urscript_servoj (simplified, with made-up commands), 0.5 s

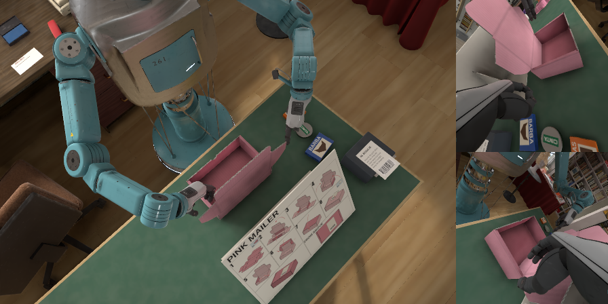R joints 73 31 -49 68 91 -90 -83, 575 -186 945, 21 0 -98, -31 95 -6, 42, tips 15 18 125, 21 75 125, 5 75 125. L joints 50 39 -37 103 56 -84 -7, 521 213 904, -4 17 -98, -69 71 15, 0, tips 32 -78 94, 29 -110 121, 5 -40 64. Torso joints 289. Base. Camera 868 -186 1949, -35 15 -92, 57 82 -9
right: servoj([1.2731, 0.5329, -0.8624, 1.1816, 1.5835, -1.5642, -1.4516])
right: rq_move(144)
right: set_thumb([0.015, 0.018, 0.125])
right: set_index([0.021, 0.075, 0.125])
right: set_middle([0.005, 0.075, 0.125])
left: servoj([0.8794, 0.6822, -0.6471, 1.8047, 0.9744, -1.4632, -0.1305])
left: rq_move(255)
left: set_thumb([0.032, -0.078, 0.094])
left: set_index([0.029, -0.110, 0.121])
left: set_middle([0.005, -0.040, 0.064])
set_torso([0.289])
set_base([0.000, 0.000, 0.0000])

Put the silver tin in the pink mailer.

right: servoj([1.3151, 0.6277, -0.8032, 1.2635, 1.5997, -1.6205, -1.9938])
right: rq_move(143)
right: set_thumb([0.015, 0.017, 0.125])
left: servoj([0.7785, 0.7545, -0.5478, 1.5347, 1.3271, -1.2915, -0.7353])
set_base([0.000, 0.000, 0.0002])
